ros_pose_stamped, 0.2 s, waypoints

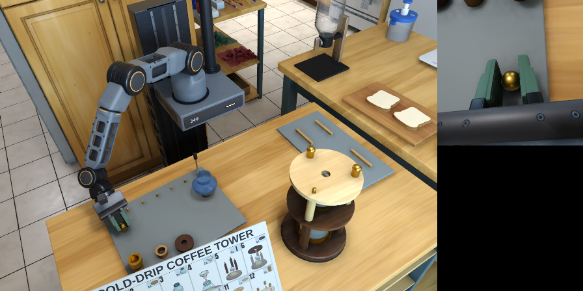R 470 -463 902, 81 12 -57, 14 -99 0, 23. Base. Camera 1201 -455 1837, -65 32 -69, 50 86 -7
pose: {position: {x: 0.4702, y: -0.4626, z: 0.9019}, orientation: {x: -0.884, y: -0.064, z: -0.462, w: 0.033}}
gripper: {position: 0.0225}
base: {forward: 0.0000, left: 0.0000, turn_left: 0.000}

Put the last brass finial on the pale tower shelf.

pose: {position: {x: 0.4716, y: -0.4606, z: 0.9203}, orientation: {x: -0.884, y: -0.065, z: -0.461, w: 0.033}}
gripper: {position: 0.0001}
